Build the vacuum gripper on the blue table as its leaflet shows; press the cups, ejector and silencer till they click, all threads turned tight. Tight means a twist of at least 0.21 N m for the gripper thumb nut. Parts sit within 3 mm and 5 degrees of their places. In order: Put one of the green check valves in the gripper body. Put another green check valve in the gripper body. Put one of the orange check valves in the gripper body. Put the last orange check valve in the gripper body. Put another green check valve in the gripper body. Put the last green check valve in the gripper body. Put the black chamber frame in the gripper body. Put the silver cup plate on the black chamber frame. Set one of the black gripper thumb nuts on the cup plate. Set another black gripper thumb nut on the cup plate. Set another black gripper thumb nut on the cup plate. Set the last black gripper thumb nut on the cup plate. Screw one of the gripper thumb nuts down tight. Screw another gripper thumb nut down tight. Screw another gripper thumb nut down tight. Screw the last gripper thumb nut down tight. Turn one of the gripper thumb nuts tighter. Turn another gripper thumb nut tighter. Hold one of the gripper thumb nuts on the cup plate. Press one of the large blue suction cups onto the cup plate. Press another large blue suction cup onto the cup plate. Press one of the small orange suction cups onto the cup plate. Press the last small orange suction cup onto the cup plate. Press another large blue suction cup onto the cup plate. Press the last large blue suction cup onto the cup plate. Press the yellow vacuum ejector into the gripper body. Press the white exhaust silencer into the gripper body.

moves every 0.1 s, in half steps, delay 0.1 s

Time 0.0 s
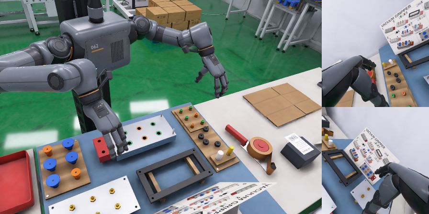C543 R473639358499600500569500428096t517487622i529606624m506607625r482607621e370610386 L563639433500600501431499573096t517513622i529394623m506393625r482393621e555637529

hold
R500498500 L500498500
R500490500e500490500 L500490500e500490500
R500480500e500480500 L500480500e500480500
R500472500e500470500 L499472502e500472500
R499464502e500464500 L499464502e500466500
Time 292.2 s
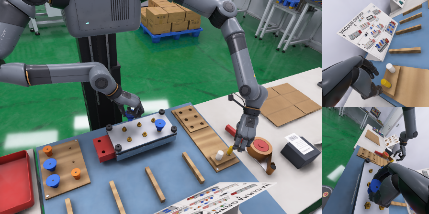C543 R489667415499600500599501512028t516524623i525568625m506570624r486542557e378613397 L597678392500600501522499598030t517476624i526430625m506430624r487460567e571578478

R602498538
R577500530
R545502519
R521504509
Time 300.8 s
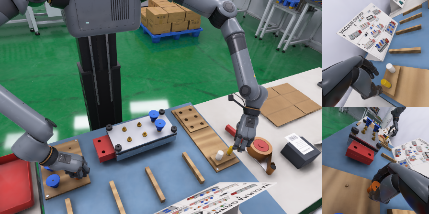C543 R437694357500600500599500512021t517528625i525566625m506566625r487540567e360585388 L597678392500600501522499598030t517476624i526430625m506430624r487460567e571578478

Rt503529489i499488496m500488495r500500498
Rt505542479i498481492m500481491r500500497
R500498500t504534485i499483494m500484493
R500482500t504532486m500483493r500500497
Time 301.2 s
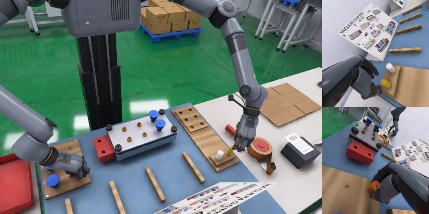C543 R437694357500600500599500512017t517532623i525565625m506565624r487540564e360585388 L597678392500600501522499597030t517476624i526430625m506430624r487460567e571578478

R502462500r500500497
R503430503e478448497
R510406509r500500497e477430495
R533404524t505534485i499482493m500482492e482442498
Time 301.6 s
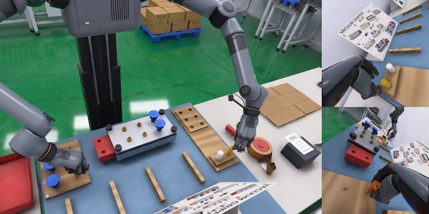C543 R437683358500600500599500512017t516532623i525565625m506565624r487540561e356575387 L597678392500600501522499597030t517476624i526430625m506430624r487460567e571578478

R559420545t506538482i498479492m500480491r500500497
R583446560t507541478i498477491m500478490r500501498
R601468569t507543476i498476490m500477489r500501498
R610484575
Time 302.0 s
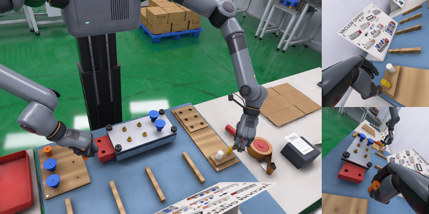C543 R451668368499600500599501512016t517532623i525565625m506565624r487541558e357575386 L597678392500600501522499598030t517476624i526430625m506430624r487460567e571578478

R608494574r500501499
R608498576
R608498576
R606500574
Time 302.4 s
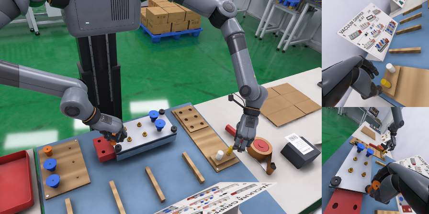C543 R475667384499600500599501512016t517532623i525565625m506565624r487542557e369593385 L597678392500600501522499598030t517476624i526430625m506430624r487460567e571578478

R603500571
R585500559
R563500545
R537502527
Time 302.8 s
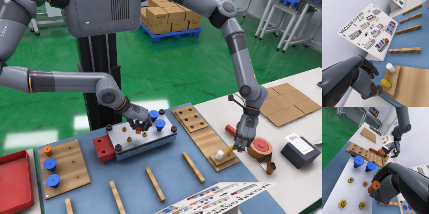C543 R495667397499600500599501512016t517532623i525565625m506565624r487542557e385606387 L597678392500600501522499598030t517476624i526430625m506430624r487460567e571578478

R517504514
R505504505
hold
hold
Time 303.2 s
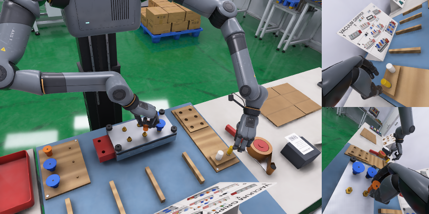C543 R499668400499600500599501512016t517532623i525565625m506565624r487542557e388607388 L597678392500600501522499598030t517476624i526430625m506430624r487460567e571578478

R500500500
hold
R500500500
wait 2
R496512499503500495500
R492524498507500489500
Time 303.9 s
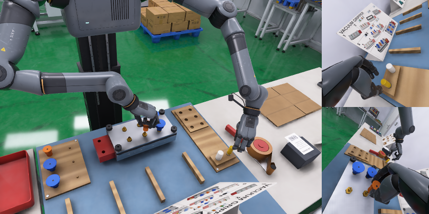C543 R499669400501600501599499512016t517532623i525565625m506565624r487542557e387608388 L597678392500600501522499598030t517476624i526430625m506430624r487460567e571578478

R490530498
R496528499
R500528500500500498500
R500526502 L502500500
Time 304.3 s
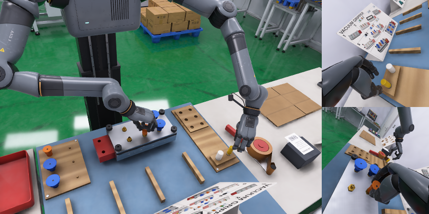C543 R498675400505600503599495512016t517532623i525565625m506565624r487542557e385609390 L597678392500600501522499598030t517476624i526430625m506430624r487460567e571578478

R500524502
R498530500
R498522500
R500510500 L504504499
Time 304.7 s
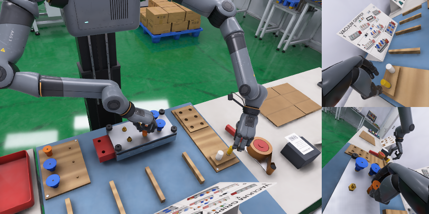C543 R498675400506600503599493512016t516532623i525565624m506565624r487542557e385610391 L596678392500600501522499597030t517476624i526430625m506430624r487460567e571578478

R500502500
R500494500
R500492500
L498498500
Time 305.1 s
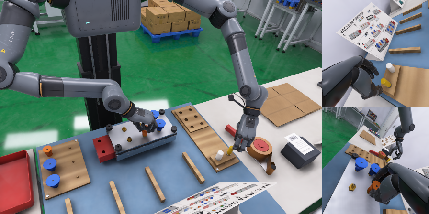C543 R498675400505600503599495512016t516532623i525565625m506565624r487542557e385609390 L597678392500600501522499598030t517476624i526430625m506430624r487460567e571578478

L498498500
R500494500
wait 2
Rt503524491i499488496m500488495
Rt499500500i500499500m500499500
Rt500499500i500501500m500501500
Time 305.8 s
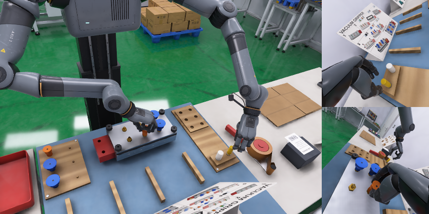C543 R498675400505600503599495512018t517531623i525565625m506566625r487542557e385609391 L597678392500600501522499598030t517476624i526430625m506430624r487460567e571578478

Rt500499500i500501500m500501500
Rt500499499i500502499m500502499
Rt500499499i500502499m500502499
Rt501491500i501508500m500509500r500499504
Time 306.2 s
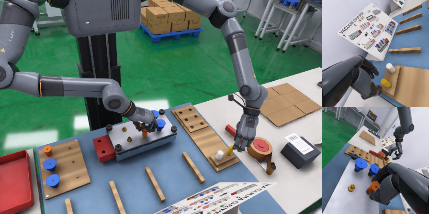C543 R498674400505600503599494512023t516528623i525568624m506568624r487542557e385609390 L597678392500600501522499598030t517476624i526430625m506430624r487460567e571578478

Rt501487500i501511500m500511500r500499505
Rt500490500i501508500m500507500r500499505
Rt500495500i500502500m500502500r500499505
Ri500499500m500499500r500499505
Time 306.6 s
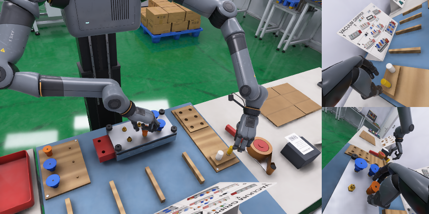C543 R498674400505600503599495512043t517517623i526577624m506577624r487541563e385609390 L597678392500600501522499597030t517476624i526430625m506430624r487460567e571578478

hold
Rt500501500
hold
hold
R500484500
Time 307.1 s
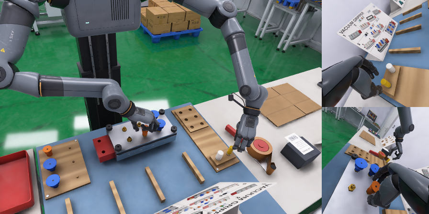C543 R498674400505600503599495512042t517517623i526576624m506577624r487540566e385609390 L597678392500600501522499597030t517476624i526430625m506430624r487460567e571578478

R498468500
R490462498
R476468497t500499500i500502500m500501500
R441480488500500502500
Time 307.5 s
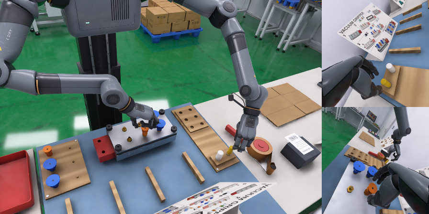C543 R496667400505600503599495512042t517517623i526576624m506577624r487540566e382606389 L597678392500600501522499598030t517476624i526430625m506430624r487460567e571578478

R408490481
R385498473500500502500
R375500471
R371502472500500502500
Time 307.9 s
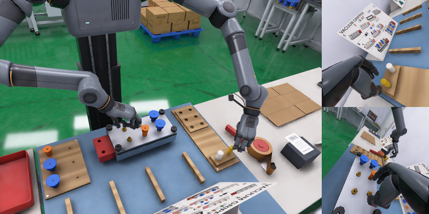C543 R473666394504600502599496512044t517517623i526578624m506577624r487540566e362593390 L597678392500600501522499597030t517476624i526430625m506430624r487460567e571578478

R371502472
R373502471499498504500
R373502471
R375502471499500504500
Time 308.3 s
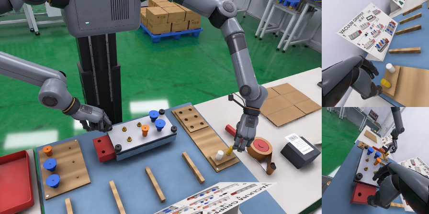C543 R445666389503600501599497513044t517517623i526578624m506577624r487540566e347570395 L597678392500600501522499597030t517476624i526430625m506430624r487460567e571578478

R377502472
R393506475500500502500
R410510479500500502500
R418514481
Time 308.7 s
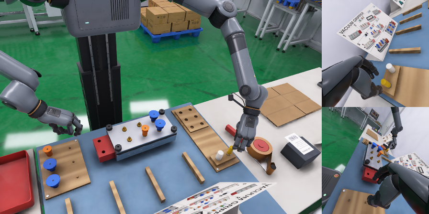C543 R421667383502600500599498512044t517517623i526578624m506577624r487540566e344551398 L597678392500600501522499598030t517476624i526430625m506430624r487460567e571578478

R416532481
R410552481500498502500
R427564485
R459566490
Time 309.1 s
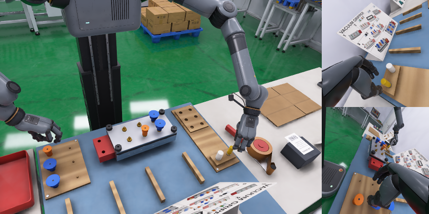C543 R404677379501600499599499512044t517517623i526578624m506577624r487540566e343553399 L597678392500600501522499597030t517476624i526430625m506430624r487460567e571578478

R482552496
R496530501
R501512502500500502500
R501504502
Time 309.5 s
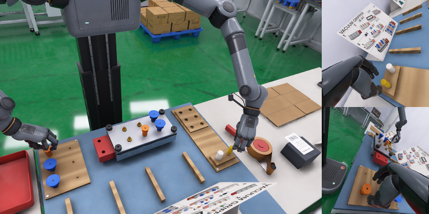C543 R402684379501600500599499512044t517517623i526578624m506577624r487540566e343559398 L597678392500600501522499598030t517476624i526430625m506430624r487460567e571578478

R500502500
hold
hold
hold
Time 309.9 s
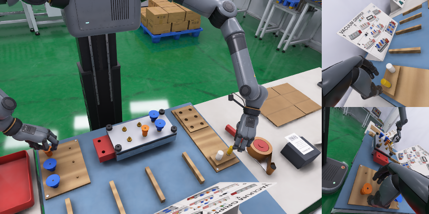C543 R402685379500600500599500513044t517517623i526578624m506577624r487540566e343560398 L597678392500600501522499598030t517476624i526430625m506430624r487460567e571578478

hold
R502516509
R503532515
R501540515502502500500
R498536510t500503500i500498500m500497500
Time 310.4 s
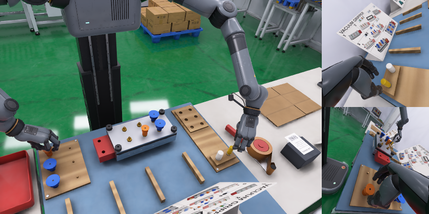C543 R402689381500600500599500512044t517517623i526578624m506577624r487540566e344564398 L597678392500600501522499598030t517476624i526430625m506430624r487460567e571578478

R499524506500500500500t500505500i500496500m500495500
R500510502i500495500
Rt500504500i500496500m500495500
Rt500503500i500496500m500495500
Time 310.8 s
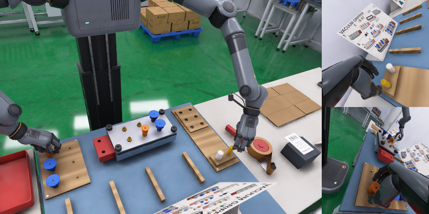C543 R402694382500600500599500512036t517521623i526574624m506573624r487540566e344567398 L597678392500600501522499597030t517476624i526430625m506430624r487460567e571578478

Rt500503500i500496500m500495500
Rt500503500i500496500m500495500
Rt500503500i500496500m500495500
Rt500503500i500496500m500495500
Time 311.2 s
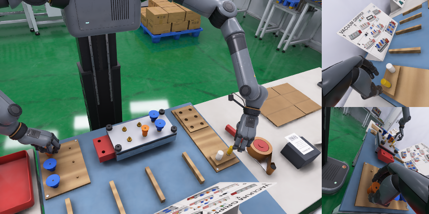C543 R402694382500600500599500512027t517524623i526569624m506567624r487540566e344567398 L597678392500600501522499598030t517476624i526430625m506430624r487460567e571578478

Rt500503500i500496500m500495500
Rt500504500i500496500m500498500
Rt500499500i500496500m500501500
Ri500496500
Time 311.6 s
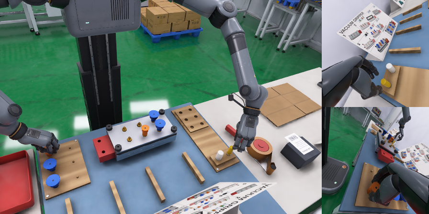C543 R402694382500600500599500512022t517526624i525565624m506564625r487540566e344567398 L597678392500600501522499598030t517476624i526430625m506430624r487460567e571578478

R500498500i500496500
R500486500t502519496i499494498m500491497r500500499
R500466500t503533488i499488495m500484493r500500497
R502436500t502526492i499491496m500488495
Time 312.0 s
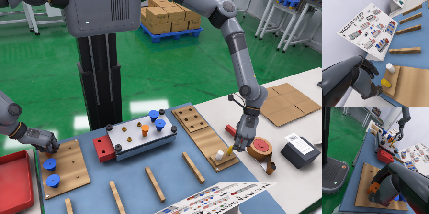C543 R402692382500600500599500512019t517527623i525562625m506563624r487540566e344564398 L597678392500600501522499598030t517476624i526430625m506430624r487460567e571578478

R509412504t502525491i499488496m500487495r500500497
R532408514t503529489i499486495m500485493r500500497
R555420521t504533486i499483494m500482492r500500497
R562446523t504537483i498481492m500480490r500500497
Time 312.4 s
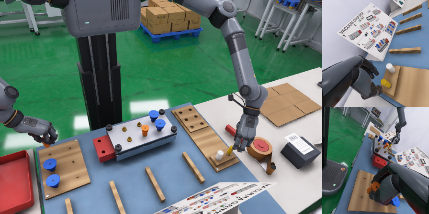C543 R406674383500600500599500512017t517529623i525563624m506563625r487540562e343549401 L597678392500600501522499597030t517476624i526430625m506430624r487460567e571578478

R561472520500500500500t505539481i498480491m500479489r500500497
R559484520t505541479i498478491m500478488
R562486523t506542478m500477488r500501498
R573492529e491554504
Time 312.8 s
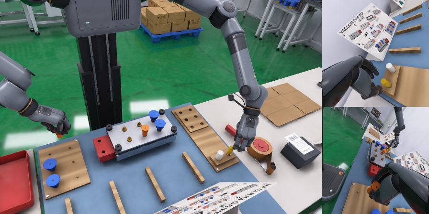C543 R419667388499600500599500512016t517530623i525562624m506563624r487540559e343551400 L597678392500600501522499598030t517476624i526430625m506430624r487460567e571578478

R588496535i498478490r500501499e493580504 Le500500502
R599496535e501598502
R611496536r500501499
R616498539
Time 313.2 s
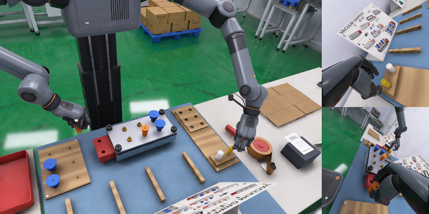C543 R439667395499600500599501512016t517530623i525562624m506563624r487541558e343572400 L597678392500600501522499598030t517476624i526430625m506430624r487460567e571579478

R618498540
R618498540
R617498544
R615498543
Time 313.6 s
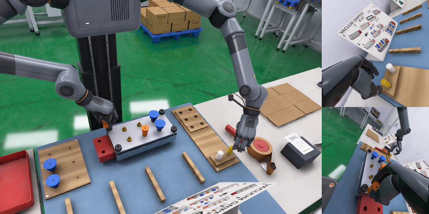C543 R465667404499600500599500512016t517530623i525562624m506563624r487542557e358598399 L597678392500600501522499597030t517476624i526430625m506430624r487460567e571578478

R613498543
R598498537
R576500528
R547502517
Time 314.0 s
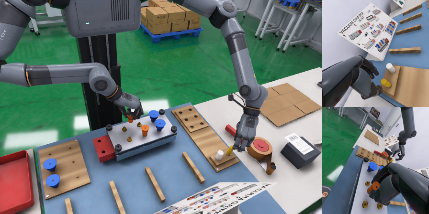C543 R487667412499600500599501512016t517530623i525562624m506563624r487542557e377613399 L597678392500600501522499598030t517476624i526430625m506430624r487460567e571578478

R524504510
R509504504
hold
hold
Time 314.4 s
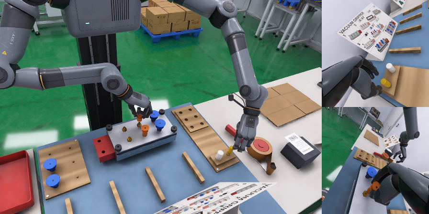C543 R492667414500600500599500512016t517530623i525562624m506563624r487542557e380615399 L597678392500600501522499598030t517476624i526430625m506430624r487460567e571579478

R500500500
hold
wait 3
R498512501499500496500
R496524501500500492500
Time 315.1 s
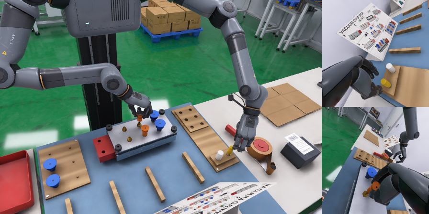C543 R493668414500600500599500512016t517530623i525562624m506563624r487542557e380615400 L597678392500600501522499598030t517476624i526430625m506430624r487460567e571579478

R494530501
R496530499
R500528500
R502526500
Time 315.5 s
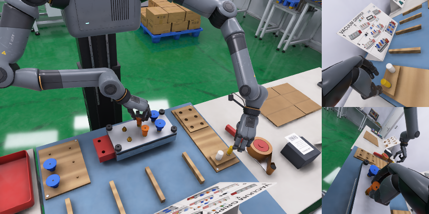C543 R492674414503600500599497512016t517530623i525562624m506563624r487542557e378616402 L597678392500600501522499597030t517476624i526430625m506430624r487460567e571579478

R500526500
R498530500
R498522500
R500512500 L507504497
